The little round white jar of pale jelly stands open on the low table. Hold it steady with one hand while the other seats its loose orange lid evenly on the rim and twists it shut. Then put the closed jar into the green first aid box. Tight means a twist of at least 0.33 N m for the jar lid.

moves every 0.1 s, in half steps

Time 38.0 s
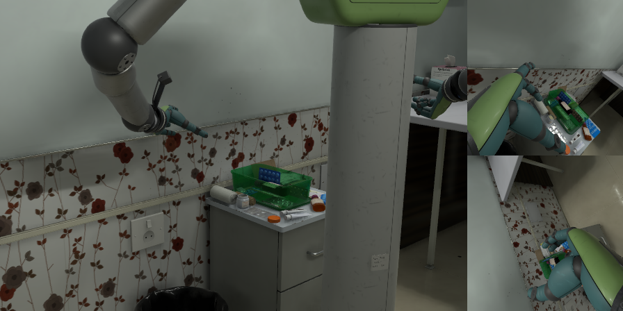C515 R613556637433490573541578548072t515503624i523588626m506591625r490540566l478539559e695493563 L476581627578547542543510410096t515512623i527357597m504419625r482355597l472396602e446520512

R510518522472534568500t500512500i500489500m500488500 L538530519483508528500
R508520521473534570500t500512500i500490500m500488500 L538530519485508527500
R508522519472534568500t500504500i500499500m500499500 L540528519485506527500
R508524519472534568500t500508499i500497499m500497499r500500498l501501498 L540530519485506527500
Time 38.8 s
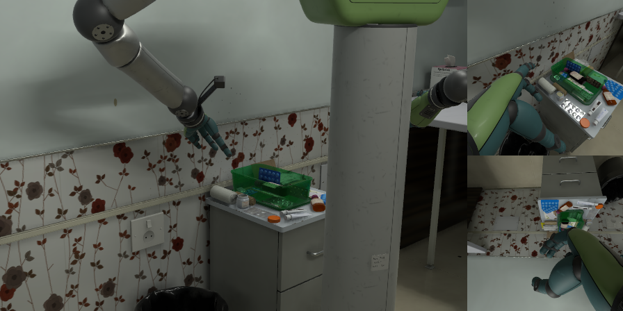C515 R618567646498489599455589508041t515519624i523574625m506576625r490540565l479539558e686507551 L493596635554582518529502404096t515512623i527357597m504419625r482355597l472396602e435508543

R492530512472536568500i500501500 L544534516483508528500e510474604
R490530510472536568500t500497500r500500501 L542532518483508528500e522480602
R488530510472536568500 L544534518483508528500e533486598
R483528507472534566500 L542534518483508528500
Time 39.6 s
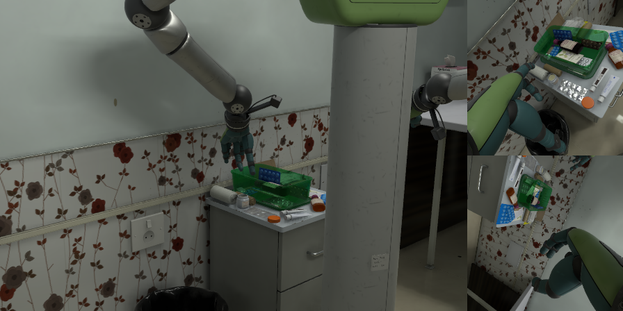C515 R611582649531551580405513529044t515517624i523576625m506576625r490540566l479539560e671523543 L511612642517598491519488403096t515512623i527357597m504419625r482355597l472396602e453504582

R467518506470536565500 L536538520486506523500e575504563
R463514507470536565500 L529538525490506520500
R461512508470536565500 L521544524491504516500
R459508508468538565500 L510550529494502509500
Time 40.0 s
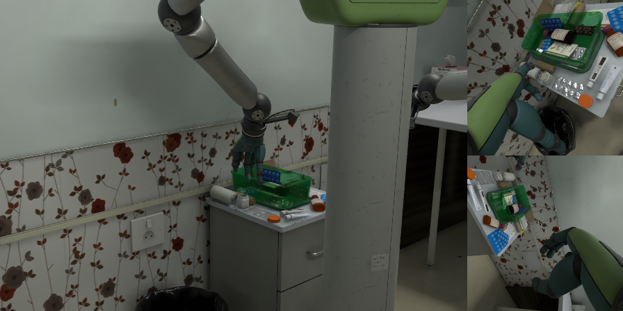C515 R602586650517581557420477555044t515517624i523576625m506576625r490540566l479539560e663529543 L516621647503598482518482403096t515512623i527357597m504419625r482355597l472396602e469507593

R458504512468538565500 L502554530e556546493
R456500513470536565500 L495556529
R457500510467536563500 L493560530500500502500
R469498510476526545500 L496542523
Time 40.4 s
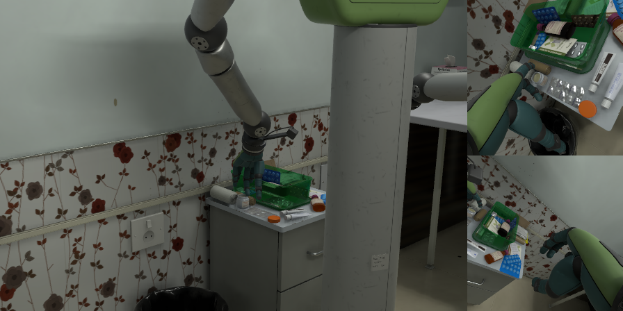C515 R592587652487593535454463581044t515517624i523576625m506576625r490540566l479539560e654534544 L515633654502598481518481403096t515512623i527357597m504419625r482355597l472396602e483516592

R486498503490512520500 L498516511
L496502503502500500500
R500500500 L500500500
hold
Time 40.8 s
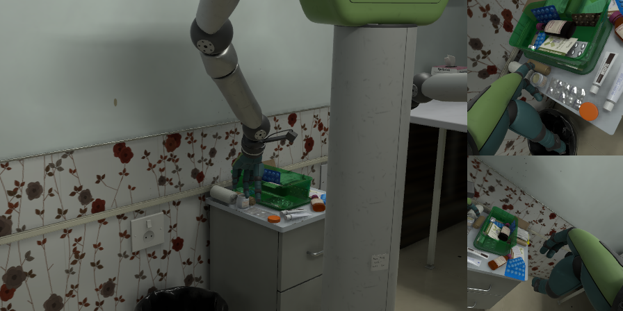C515 R591587652483593533458463583044t515517624i523576625m506576625r490540566l479539560e652535544 L515634655502598482518482403096t515512623i527357597m504419625r482355597l472396602e487518591

L500508500
L500520500
L500526502500502500500
L498526502
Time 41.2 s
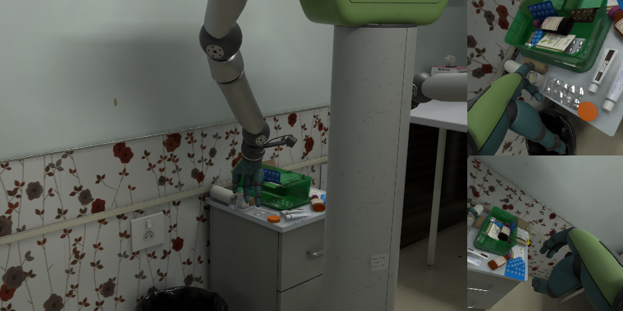C515 R591587652483593534458463583044t515517624i523576625m506576625r490540566l479539560e652535544 L515638655502598482517482403096t515512623i527357597m504419625r482355597l472396602e492521590

L498520502
L500516500
L500512502
L500512500
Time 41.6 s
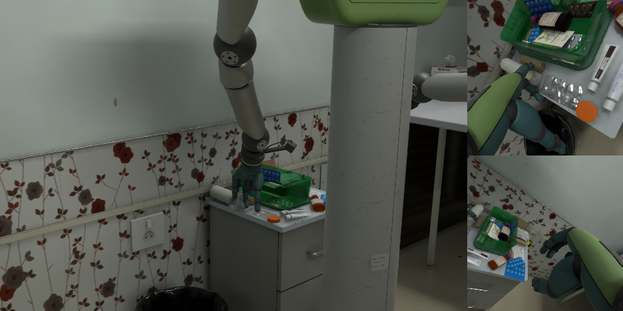C515 R591587652483593534458463583044t515517624i523576625m506576625r490540566l479539560e652535544 L515641655502598482517482403096t515512623i527357597m504419625r482355597l472396602e499524588

L500510500
hold
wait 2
Li500501501r500501501
Li499502502r501505505
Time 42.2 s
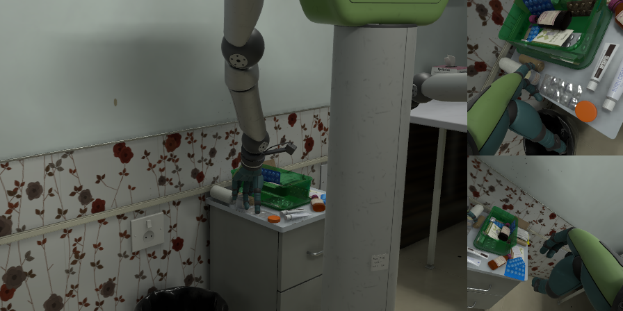C515 R591587652483593534458463583044t515517624i523576625m506576625r490540566l479539560e652535544 L515642655502598482517482403096t515512623i527357597m504419625r482355597l472396602e504525587

Li499502502
Li499502502r501505505
Li499502502r501504504
Li500502502r501504504
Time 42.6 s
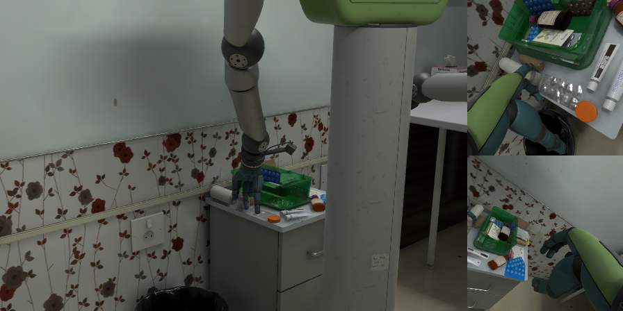C515 R591587652483593534458463583044t515517624i523576625m506576625r490540566l479539560e652535544 L515642655502598482517482403096t515512623i526359599m504419625r483361603l472396602e504525587

Li500502502r501504504
Li500502502r502505504
Li499502502r501504504
Li499502502r501504503
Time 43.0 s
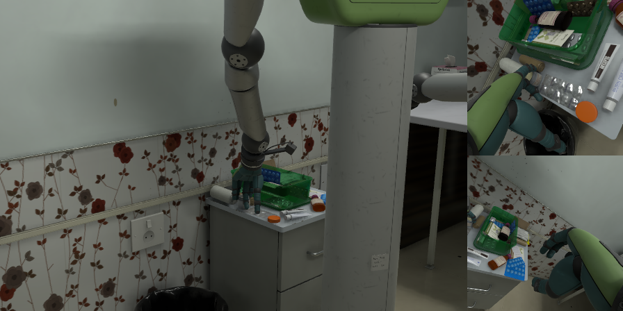C515 R591587652483593534458463583044t515517624i523576625m506576625r490540566l479539560e652535544 L515642655502598483517483403096t515512623i526362601m504419625r484365607l472396602e504525587

Li499502502
Li499502502r501502501
Li498502502r502501500
Li498502502r502499499
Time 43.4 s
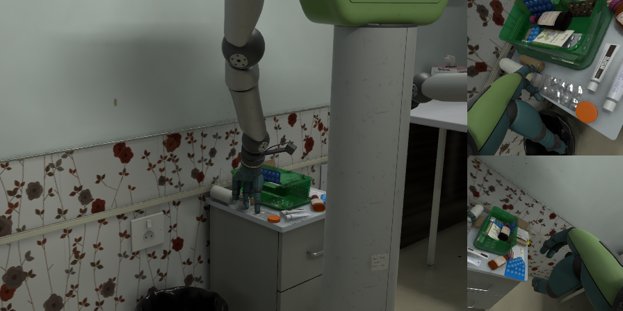C515 R591587652483593534458463583044t515517624i523576625m506576625r490540566l479539560e652535544 L515642655501599483517483403096t515512623i526363603m504419625r484367608l472396602e504525587

L500500498
L500496498i497502502r502500501
L500492498r503501502e467498500
L500490500i497502502e469500498
